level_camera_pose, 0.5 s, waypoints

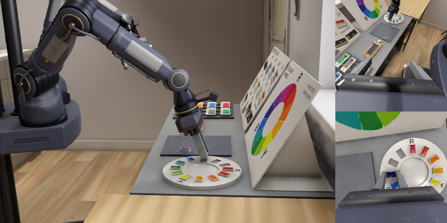R 89 412 1122, 33 94 -6, -17 0 -99, 29. L -117 220 1618, 27 68 -69, -95 5 -32, 110. Camera 453, -1 25 97, 100 4 0
R522603531533594494483500401029 L471555655527568431405505468110

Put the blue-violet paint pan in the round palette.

R522604531533594494483500401000
